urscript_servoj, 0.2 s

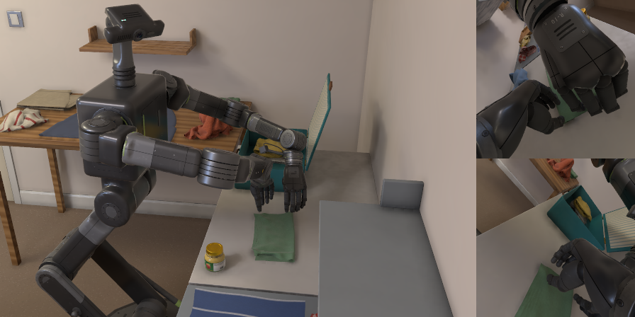R joints 86 6 -113 87 98 -30 -29, 386 133 49, 10 1 -99, -19 98 -1, 24, tips 15 28 125, 21 67 125, 4 66 126, -13 67 121, -28 69 109. L joints 54 42 -62 86 90 -62 -48, 482 150 48, 0 0 -100, -19 98 0, 24, tips 15 -27 124, 21 -66 126, 4 -66 126, -12 -67 122, -28 -69 109. Torso joints 309. Base. Camera 644 -1337 951, -20 88 -44, 98 22 0
servoj([1.5075, 0.1113, -1.9764, 1.5204, 1.7086, -0.5232, -0.5098]) # right
rq_move(191) # right
set_thumb([0.015, 0.028, 0.125]) # right
set_index([0.021, 0.067, 0.125]) # right
set_middle([0.004, 0.066, 0.126]) # right
set_ring([-0.013, 0.067, 0.121]) # right
set_little([-0.028, 0.069, 0.109]) # right
servoj([0.9428, 0.7266, -1.0869, 1.5076, 1.5628, -1.0805, -0.8359]) # left
rq_move(191) # left
set_thumb([0.015, -0.027, 0.124]) # left
set_index([0.021, -0.066, 0.126]) # left
set_middle([0.004, -0.066, 0.126]) # left
set_ring([-0.012, -0.067, 0.122]) # left
set_little([-0.028, -0.069, 0.109]) # left
set_torso([0.309])
set_base([0.000, 0.000, 0.0000])

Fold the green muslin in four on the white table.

servoj([1.4822, 0.1095, -1.9807, 1.5015, 1.7012, -0.5160, -0.5265]) # right
rq_move(192) # right
set_middle([0.004, 0.067, 0.126]) # right
servoj([0.9272, 0.7154, -1.0892, 1.4841, 1.5585, -1.0666, -0.8573]) # left
rq_move(190) # left
set_base([0.000, 0.000, -0.0002])
